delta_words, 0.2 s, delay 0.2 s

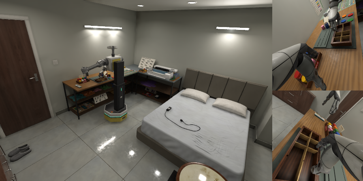R -764 1090 2955, -1 100 3, -80 1 -60, 69, tips 12 9 134, 25 95 135, 7 93 135, -11 43 72. L -995 996 2658, 0 100 0, 9 0 -100, 104, tips 9 10 133, 25 -112 135, 6 -113 135, -11 -113 131. Base. Camera 1179, 2 43 90, 100 -5 0

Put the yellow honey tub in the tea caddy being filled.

R right 24 up 15 away 63 cw 28 close 1t500501500i500499500m500500500r500500500 L right 0 tipaway 0t500500500m500500500 B500500500
